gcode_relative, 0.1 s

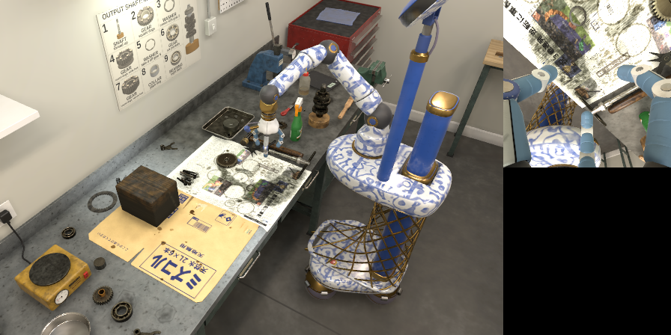R 391 331 192, -1 1 -100, 44 -90 -1, 81, tips 0 -48 146, 42 25 146, -42 24 147. Base. Camera -316 1469 1248, 43 -62 -66, -82 -57 1

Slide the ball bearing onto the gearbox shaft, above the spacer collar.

G91 G1 X-0.2 Y23.4 Z-6.3 A0.0 B0.1 C3.7 S81.8
